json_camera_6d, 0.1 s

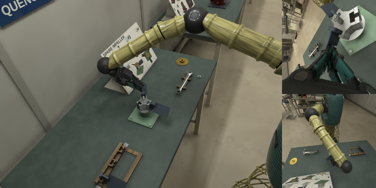R -2 -42 1213, 77 44 46, -63 57 52, 3. Camera 949, -8 -71 -69
{"arm": {"position": [-0.002, -0.042, 1.213], "rotation": [0.034, 0.692, -0.721, -0.635, 0.572, 0.519], "gripper": 0.003}}

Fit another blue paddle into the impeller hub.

{"arm": {"position": [-0.001, -0.038, 1.217], "rotation": [0.032, 0.689, -0.724, -0.635, 0.573, 0.518], "gripper": 0.000}}
